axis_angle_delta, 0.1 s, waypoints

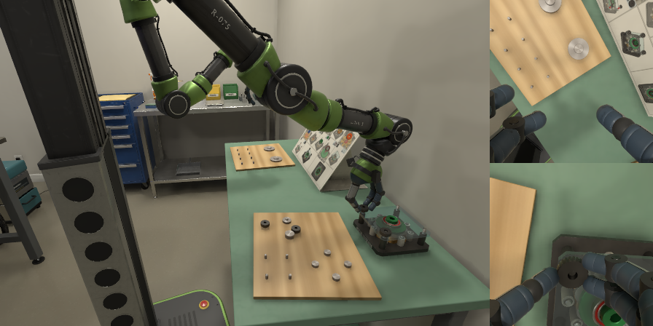R 615 -253 76, 11 -2 -99, 99 -4 11, 19, tips 0 -19 145, 12 18 146, -12 17 146. L 512 280 307, 18 3 -98, 66 -75 10, 57, tips 0 31 145, 12 -57 147, -12 -29 147. Base. Camera 74 -748 515, 30 86 -41, 94 -34 -3

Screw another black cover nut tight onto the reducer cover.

right position: 0.2 0.1 0.1; rotation: 0.02 -0.01 -1.00 49.9; gripper: 0.5; thumb: 0.0 1.0 -0.3; index: 0.0 -0.7 -0.2; middle: 0.0 -0.5 -0.2
left position: 0.0 0.1 0.0; rotation: -0.33 0.24 -0.91 0.7; gripper: 5.8; thumb: 0.0 0.0 0.0; index: 0.0 0.0 -0.1; middle: 0.0 -0.1 0.0
base: 0.0 0.1 0.0
